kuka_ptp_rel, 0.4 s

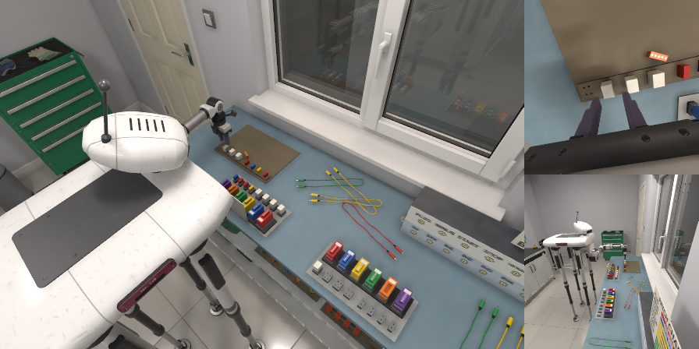R joints -85 93 91 79 86 89 7, 659 429 98, 1 -1 -100, -2 -100 1, 36. Torso joints 592. Base. Camera 6 -587 1127, 43 51 -75, 67 -73 -10

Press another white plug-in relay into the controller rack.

PTP_REL {A1 0.22, A2 -1.11, A3 1.11, A4 -1.11, A5 1.02, A6 -1.21, A7 0.89}
